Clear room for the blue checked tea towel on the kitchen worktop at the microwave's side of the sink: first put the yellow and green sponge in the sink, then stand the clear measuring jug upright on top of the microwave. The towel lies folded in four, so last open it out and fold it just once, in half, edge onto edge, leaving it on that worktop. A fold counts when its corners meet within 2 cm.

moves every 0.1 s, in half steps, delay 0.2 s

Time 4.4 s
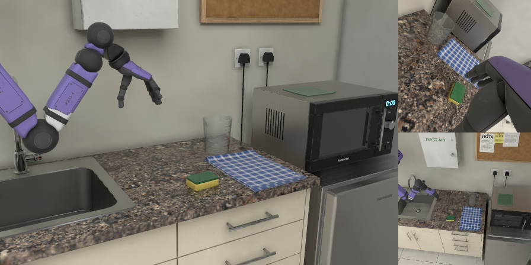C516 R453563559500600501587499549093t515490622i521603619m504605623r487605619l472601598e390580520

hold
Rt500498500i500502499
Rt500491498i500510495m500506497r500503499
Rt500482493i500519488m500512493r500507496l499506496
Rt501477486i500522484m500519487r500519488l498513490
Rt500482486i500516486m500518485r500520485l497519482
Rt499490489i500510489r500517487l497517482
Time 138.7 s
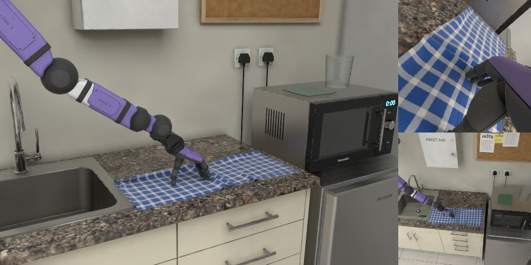C516 R494631568500600500585500552093t516489622i521603619m504605623r487606619l471601599e406538522

hold
Rt499501501
Rm499500500
R495502496t499504500i500497501m499496500r500496500l501498501
R495486496504496495500t500518502i500493502m500495501r500494500l501496502
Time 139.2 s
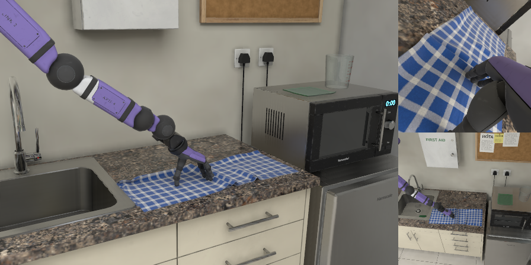C516 R496631567501600500585499553093t516490622i521603619m504605623r487606619l471601599e410535522

R493466494507492490500t501535501i499485504m500491502
R487450481508492486500t503549494i499476503m500486501r500495500l500497502
R479448466508494488500t502537492i499479502m500486500r500494500l500496502
R460470438t499479499i500505499m500501499l500499500
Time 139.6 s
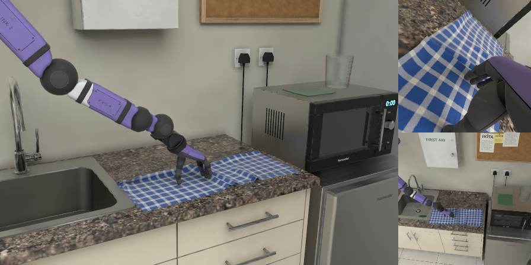C516 R495628567504600502583496556077t515506624i521596621m504600624r487600620l472598600e405540519

R452488417500500500500m500504499l500499501
R444502402496504505500t498467503i501513499m500504499r500498500l500499501
R444502402496504507500t499494499i500498500m500497499r500497500l500502499
R446504402495504509500r500496500l500496502
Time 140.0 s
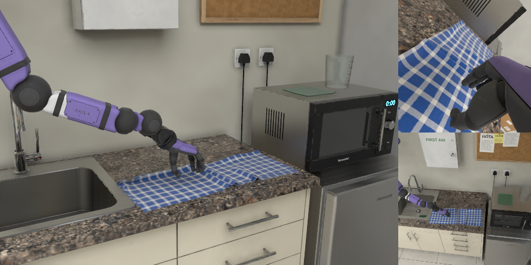C516 R489621555509599505581490557061t516515623i521589623m504594624r487595620l472596601e389549509

R447502405495506511500i500491501m500492500r500492500l500493503
R445504404492506514500t500503500m500495500r500496500l500490504
R448502409492506514500m500495500r500496500l500496502
R467502442i500499500m500496500r500496500l500496501
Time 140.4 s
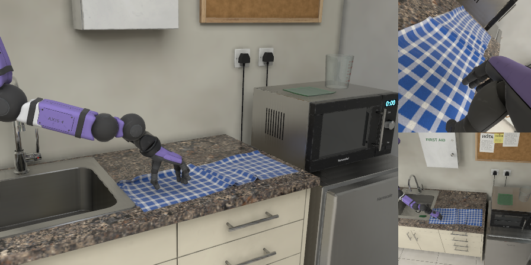C516 R477621535503600502584496555065t515508622i521586623m504590623r487590620l472592603e376553503

R488500478t500501500
R500500500t500502500
Rt500504500i500498500m500498500
R502506501t500502500i500501500m500499500l500502500
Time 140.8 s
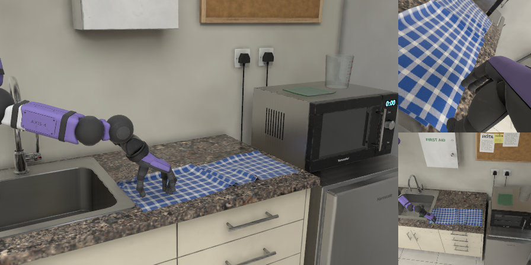C516 R469622523497600499585503552058t515510622i521583623m504584623r487584620l472586605e370554500

R503526497501500496500t501509499i500496500m500497500l501500500
R506548493504502493500t500499500i500501500m500501500l501499500
R502554494t500498500m500501500l500499500
R503540497501500496500l500499500
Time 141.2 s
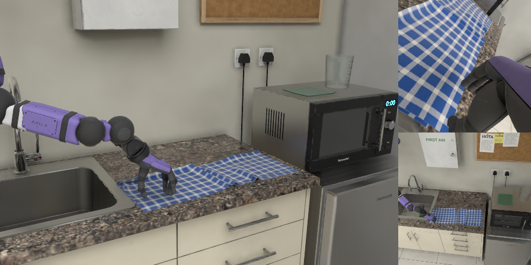C516 R470623523498600499585502552053t515514622i521582623m504582623r487584620l472586605e370554500

R500520500l500498501
R498508499500500500500
Rt499500500
Rl500501500
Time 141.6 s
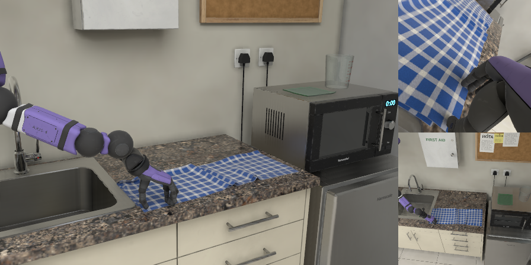C516 R471631522501600500585499552056t516512622i521583623m504583623r487584620l473584605e372554500

Rt499502500i500498500m500498500r500498500l499500500
R498506499t500514498i500494500m500496499r500495500l500497501
R498504501t501529493i500486499m500491498
R499502502t504542485i499478497m500487497r500496500l500496501
R499502502t504534486i499478496m500487498r500496500l500496501
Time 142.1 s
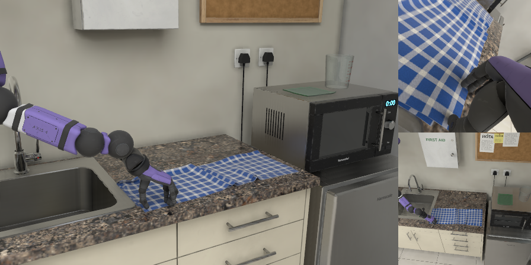C516 R471631522500600500585500552047t516518621i521580623m504580622r487581620l472582606e372554500

Rt503522490i500481495m500487498r500493500l500494501
R502500501t500507498i500489497m500491499r500490500l500493501
R504500501t499499503i500494499m500498501r500494500
Rt497484508i500501500m500504502r500498500l500498500
